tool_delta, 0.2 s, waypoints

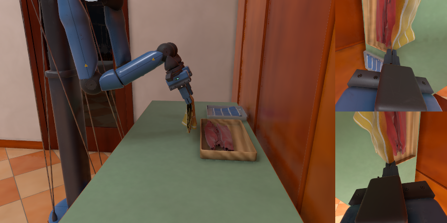R 87 258 1014, 43 90 -5, 89 -44 -11, 3. L 106 258 1164, 44 90 -6, -89 44 12, 3. Base. Camera 468, 0 29 96, 100 1 0

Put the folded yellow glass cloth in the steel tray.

R500500500500500500502 L500500500500500500502 B501555500
